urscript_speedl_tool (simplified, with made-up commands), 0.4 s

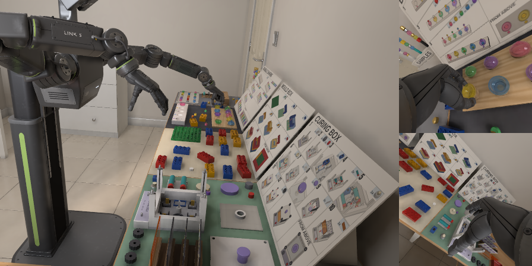R -131 270 849, 0 100 0, 100 0 -2, 81, tips 13 -10 103, 18 89 104, 3 90 105, -11 90 102, -24 88 86. L 140 482 1685, 0 100 0, -94 0 -35, 18, tips 13 -18 104, 13 -60 105, 5 -36 54, -8 -34 49, -18 -33 44. Base. Camera 515, 3 36 93, 100 -8 0

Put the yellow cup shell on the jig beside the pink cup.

right: speedl(in_tool([0.000, 0.000, 0.000, 0.00, 0.00, 0.00]), a=5)
right: rq_move(0)
right: set_thumb([0.000, 0.000, 0.000])
right: set_index([0.000, 0.000, 0.000])
right: set_middle([0.000, 0.000, 0.000])
right: set_ring([0.000, 0.000, 0.000])
right: set_little([0.000, 0.000, 0.000])
left: speedl(in_tool([-0.010, 0.113, -0.117, 0.00, 0.00, 0.00]), a=5)
left: rq_move(245)
left: set_thumb([0.000, 0.000, 0.000])
left: set_index([0.000, 0.000, 0.000])
left: set_middle([0.000, -0.003, -0.004])
left: set_ring([0.000, 0.000, 0.000])
left: set_little([0.000, -0.003, -0.001])
set_base([0.000, 0.000, 0.000])
